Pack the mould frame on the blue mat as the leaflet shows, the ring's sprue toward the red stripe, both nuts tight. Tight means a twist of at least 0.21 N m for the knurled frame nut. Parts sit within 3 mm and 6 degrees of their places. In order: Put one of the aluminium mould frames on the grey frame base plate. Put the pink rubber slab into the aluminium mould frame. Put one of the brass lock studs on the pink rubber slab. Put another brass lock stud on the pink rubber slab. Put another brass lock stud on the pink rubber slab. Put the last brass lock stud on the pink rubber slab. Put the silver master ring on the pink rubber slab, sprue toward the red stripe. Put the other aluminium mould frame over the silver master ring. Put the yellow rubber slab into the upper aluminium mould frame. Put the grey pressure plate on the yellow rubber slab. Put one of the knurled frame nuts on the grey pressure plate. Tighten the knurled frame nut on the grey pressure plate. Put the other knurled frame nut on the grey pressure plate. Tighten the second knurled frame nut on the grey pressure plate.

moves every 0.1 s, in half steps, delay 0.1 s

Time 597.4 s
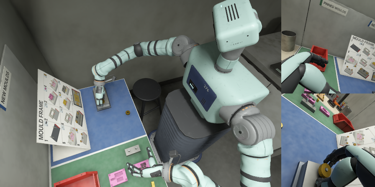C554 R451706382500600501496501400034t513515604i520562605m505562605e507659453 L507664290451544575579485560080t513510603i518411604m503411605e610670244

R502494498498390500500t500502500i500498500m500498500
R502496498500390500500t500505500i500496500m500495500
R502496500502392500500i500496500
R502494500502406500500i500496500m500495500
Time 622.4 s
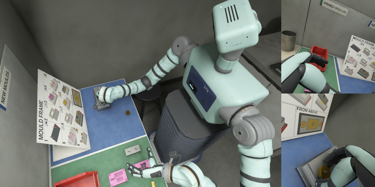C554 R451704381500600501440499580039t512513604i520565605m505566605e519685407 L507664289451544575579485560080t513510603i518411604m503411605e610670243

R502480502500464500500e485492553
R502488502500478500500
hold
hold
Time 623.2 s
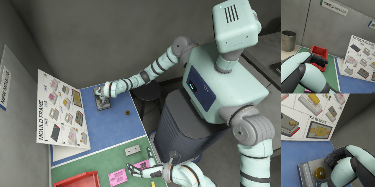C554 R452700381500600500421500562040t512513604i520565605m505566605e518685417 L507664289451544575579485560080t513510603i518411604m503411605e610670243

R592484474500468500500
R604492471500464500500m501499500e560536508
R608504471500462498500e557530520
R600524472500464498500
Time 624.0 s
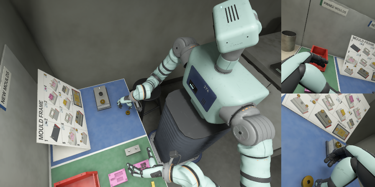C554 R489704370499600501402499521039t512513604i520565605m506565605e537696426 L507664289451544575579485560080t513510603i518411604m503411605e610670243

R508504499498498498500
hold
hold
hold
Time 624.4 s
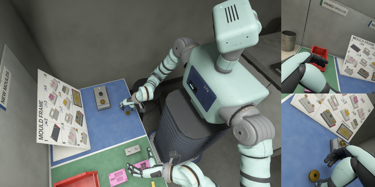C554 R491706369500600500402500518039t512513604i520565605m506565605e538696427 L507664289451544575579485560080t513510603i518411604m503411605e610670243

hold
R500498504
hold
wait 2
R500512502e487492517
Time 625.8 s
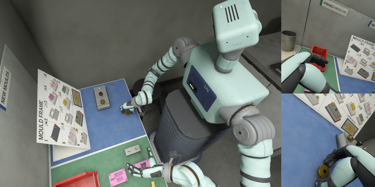C554 R491717370500600500402500518035t512515604i520564605m506563605e534693435 L507664289451544575579485560080t513510603i518411604m503411605e610670243

Rt500504500i500497500m500495500
Ri500497500m500495500
Rt500504500i500496500m500495500
Rt500499500m500498500
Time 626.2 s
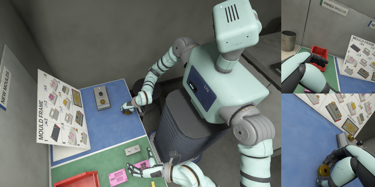C554 R491717370500600500402500518026t513519604i520559605m506557605e534693435 L507664289451544575579485560080t513510603i518411604m503411605e610670243

Ri500497501m500501500
Ri500497501
Ri500496500
Ri500494500
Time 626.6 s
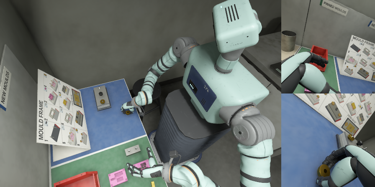C554 R491717370500600500402500518025t512518604i520556606m506557605e534693435 L507664289451544575579485560080t513510603i518411604m503411605e610670243

Rt500502500i500498500m500499500
Rt501507499i499497499m500497499
Ri499498499
Rt501507499i499497499m500497499
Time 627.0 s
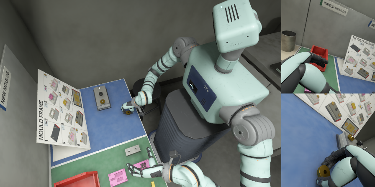C554 R491717370500600500402500518024t512518604i520553606m506556605e534693435 L507664289451544575579485560080t513510603i518411604m503411605e610670243

R500494502t501507499i500496499
R496476506500496502500t501508498i500495498m499497499
R487454511500492502500e488494503
R466440530500484500500e464474528
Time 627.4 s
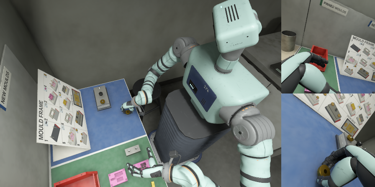C554 R490715370500600500401500517022t513520604i520553606m506555605e534692435 L507664289451544575579485560080t513510603i518411604m503411605e610670243

R443434548500472498500t500508499i499495499m500496499e444446563
R426438563500464500500t500510499i499494499
R415448571500460500500t501511498
R411466575500458500500i499494498m500495498
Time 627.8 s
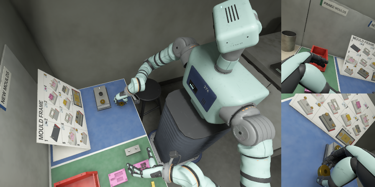C554 R479702379500600500400500497021t512520604i520553605m505555605e524682448 L507664289451544575579485560080t513510603i518411604m503411605e610670243

R409480576500458500500
R407488576500458500500
R407492576500458502500
R411492575498462502500e493466520
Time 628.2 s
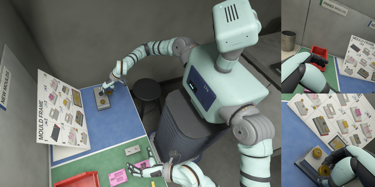C554 R458697396501600501406501465021t512520605i521553605m505555605e520664465 L507664290451544575579485560080t513510603i518411604m503411605e610670243

R422492565498466502500
R449506545500476502500
R475518522502488502500
R492514507
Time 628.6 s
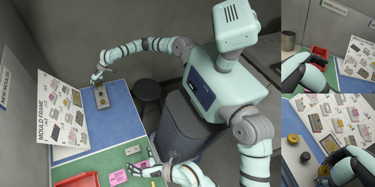C554 R441697409500600500418500443021t512520605i521553605m505555605e518659467 L507664290451544575579485560080t513510603i518411604m503411605e610670243

R500504502
Rt501508498i499495499m500497499
R504498500500500500500
hold
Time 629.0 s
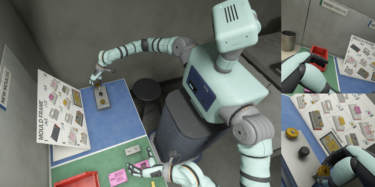C554 R440699410500600500419500442021t512520605i521553605m505555605e518659467 L507664290451544575579485560080t513510603i518411604m503411605e610670243

R502496500
hold
hold
R504496498
hold
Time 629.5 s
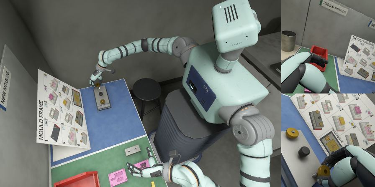C554 R440699410500600500419500442021t512520604i521553606m506555605e518659467 L507664290451544575579485560080t513510603i518411604m503411605e610670243

hold
R502496500
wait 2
R504498500
R506502498
R506504498
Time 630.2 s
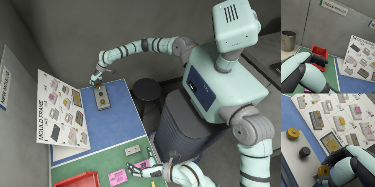C554 R441700410500600500419500442021t512520604i521553606m506555605e518660467 L507664290451544575579485560080t513510603i518411604m503411605e610670243

R504506498
R502506500
R502508500
R502510500t502509498
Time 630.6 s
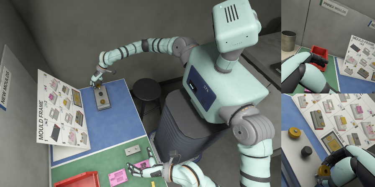C554 R441701410500600500419500442021t512520604i521553606m506555605e519660467 L507664290451544575579485560080t513510603i518411604m503411605e610670243

R502512500t502510498i498494498m500496499
R502512500t502511498m500495499
Rt500507499
Rt499506499i499496499m500497499
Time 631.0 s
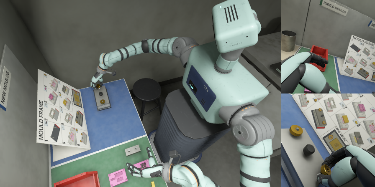C554 R441704410500600500419500442017t514522604i520551605m506554605e519662466 L507664290451544575579485560080t513510603i518411604m503411605e610670243

R502496502t499507499
Rt499506499i500497499
hold
Ri500496499
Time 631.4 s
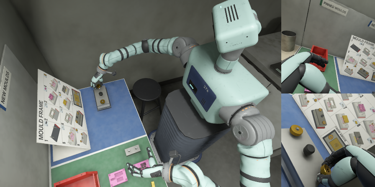C554 R441704410500600500419500442018t514522604i520552605m506554605e519662466 L507664289451544575579485560080t513510603i518411604m503411605e610670243

R502490500t498505499
R502476500t498506498
R502472500t499507498
Rt500506499i499497499
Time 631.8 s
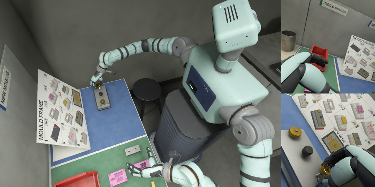C554 R441701410500600500419500442018t512522604i520551605m506554605e519661467 L507664290451544575579485560080t513510603i518411604m503411605e610670243

hold
R502496500
hold
hold
hold
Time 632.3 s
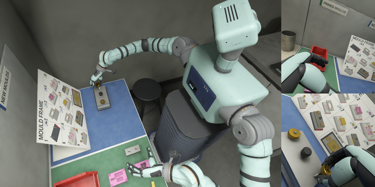C554 R441700410500600500419500442018t512522604i520551605m506554605e519660467 L507664290451544575579485560080t513510603i518411604m503411605e610670243

R504500502
R506504502
R504506500
R502506498
R502506500
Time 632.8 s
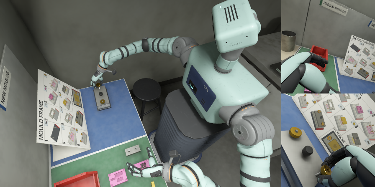C554 R441701410500600500419500442018t512522604i520551605m506554605e519660467 L507664290451544575579485560080t513510603i518411604m503411605e610670243

R502506500
R502506500t501507498i500496499m500495498
R502506500
Rt500503499m500496499
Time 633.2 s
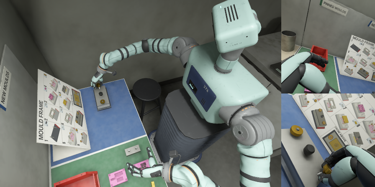C554 R441703410500600500419500442012t513526604i520549604m506553604e519661466 L507664290451544575579485560080t513510603i518411604m503411605e610670243

Rt500500501m500500501
Ri500500501
R502498500t500501500m500501500
Rt501504499i499497500m499498500
